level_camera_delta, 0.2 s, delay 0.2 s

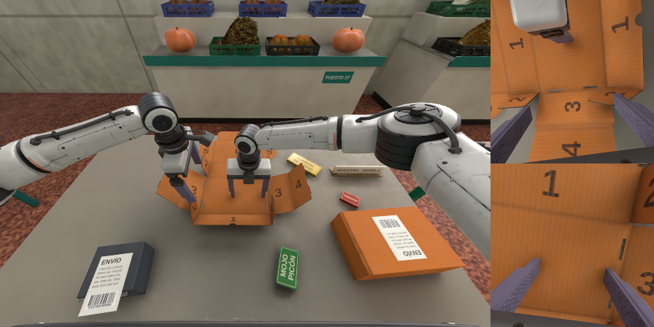R 10 541 344, 0 100 1, 100 0 0, 100. L -161 439 334, 3 99 13, 2 13 -99, 128. Base. Head 0 48. Camera 556, 0 74 67, 100 0 0

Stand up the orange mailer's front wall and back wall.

R501521498500499500501 L500490570488501500501 B500500500
